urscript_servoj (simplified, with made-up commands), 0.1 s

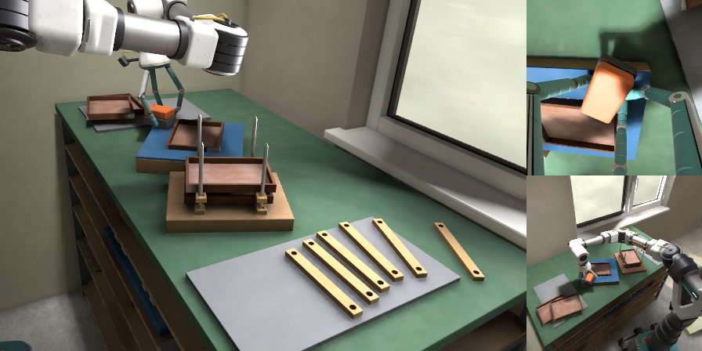R joints 66 67 -58 95 -107 107 -120, 481 -427 858, -13 -18 -98, 80 -61 0, 36, tips 0 -41 198, 6 15 194, -2 16 193. Torso joints 300. Base. Camera -730 -481 1290, 88 -17 -44, -15 -98 8
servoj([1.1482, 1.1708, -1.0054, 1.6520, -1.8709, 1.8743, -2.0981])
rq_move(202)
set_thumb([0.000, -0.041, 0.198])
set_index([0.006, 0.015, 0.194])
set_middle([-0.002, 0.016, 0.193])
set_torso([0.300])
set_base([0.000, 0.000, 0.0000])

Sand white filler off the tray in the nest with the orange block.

servoj([1.1673, 1.1179, -1.0094, 1.6196, -1.8889, 1.8986, -2.0850])
rq_move(224)
set_thumb([0.000, -0.006, 0.189])
set_index([-0.009, -0.006, 0.185])
set_middle([0.003, -0.007, 0.187])
set_base([0.000, 0.000, 0.0007])
